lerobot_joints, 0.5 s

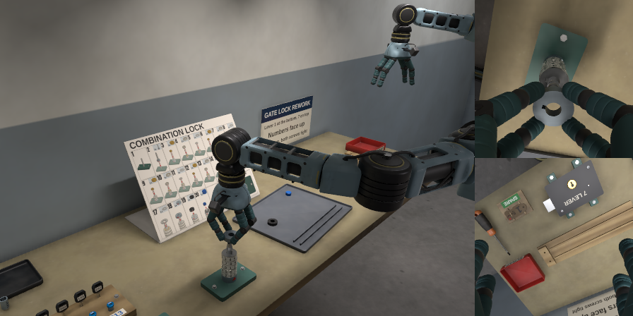R joints 146 33 -125 82 134 -98 -26, 471 -198 379, 0 0 -100, 44 90 0, 112, tips 19 -66 131, 19 66 131, -19 66 131, -19 -66 131. L joints 83 81 -80 65 -92 93 3, 423 617 136, 0 -1 -100, 94 34 0, 14, tips 19 15 130, 19 -16 130, -19 -17 130, -19 16 130. Torso joints 657. Base. Camera -143 1153 660, 66 -64 -39, -69 -72 2
{"right_j1.pos": 146.0, "right_j2.pos": 32.7, "right_j3.pos": -125.3, "right_j4.pos": 81.8, "right_j5.pos": 133.7, "right_j6.pos": -98.1, "right_j7.pos": -26.0, "right_grip.pos": 100, "right_thumb_x.pos": 18.6, "right_thumb_y.pos": -65.9, "right_thumb_z.pos": 131.2, "right_index_x.pos": 18.6, "right_index_y.pos": 65.7, "right_index_z.pos": 131.2, "right_middle_x.pos": -18.6, "right_middle_y.pos": 65.7, "right_middle_z.pos": 131.2, "right_ring_x.pos": -18.6, "right_ring_y.pos": -65.7, "right_ring_z.pos": 131.2, "left_j1.pos": 83.4, "left_j2.pos": 81.5, "left_j3.pos": -79.6, "left_j4.pos": 64.7, "left_j5.pos": -92.1, "left_j6.pos": 93.2, "left_j7.pos": 3.3, "left_grip.pos": 13, "left_thumb_x.pos": 18.7, "left_thumb_y.pos": 14.9, "left_thumb_z.pos": 129.6, "left_index_x.pos": 18.6, "left_index_y.pos": -15.8, "left_index_z.pos": 129.8, "left_middle_x.pos": -18.6, "left_middle_y.pos": -16.5, "left_middle_z.pos": 129.9, "left_ring_x.pos": -18.6, "left_ring_y.pos": 15.5, "left_ring_z.pos": 129.6, "t1.pos": 657.3, "forward.pos": 0.0, "left.pos": 0.0, "turn_left.pos": 0.0}

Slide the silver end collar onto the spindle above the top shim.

{"right_j1.pos": 146.0, "right_j2.pos": 32.7, "right_j3.pos": -125.3, "right_j4.pos": 81.8, "right_j5.pos": 133.7, "right_j6.pos": -98.1, "right_j7.pos": -26.0, "right_grip.pos": 100, "right_thumb_x.pos": 18.6, "right_thumb_y.pos": -65.8, "right_thumb_z.pos": 131.2, "right_index_x.pos": 18.6, "right_index_y.pos": 65.7, "right_index_z.pos": 131.2, "right_middle_x.pos": -18.6, "right_middle_y.pos": 65.7, "right_middle_z.pos": 131.2, "right_ring_x.pos": -18.6, "right_ring_y.pos": -65.7, "right_ring_z.pos": 131.2, "left_j1.pos": 80.4, "left_j2.pos": 81.9, "left_j3.pos": -80.7, "left_j4.pos": 64.0, "left_j5.pos": -90.7, "left_j6.pos": 88.9, "left_j7.pos": 1.5, "left_grip.pos": 0, "left_thumb_x.pos": 18.5, "left_thumb_y.pos": 7.7, "left_thumb_z.pos": 127.1, "left_index_x.pos": 19.1, "left_index_y.pos": -1.4, "left_index_z.pos": 124.0, "left_middle_x.pos": -17.6, "left_middle_y.pos": -2.4, "left_middle_z.pos": 124.7, "left_ring_x.pos": -17.6, "left_ring_y.pos": 0.6, "left_ring_z.pos": 123.5, "t1.pos": 657.4, "forward.pos": 0.0, "left.pos": 0.0, "turn_left.pos": 0.0}
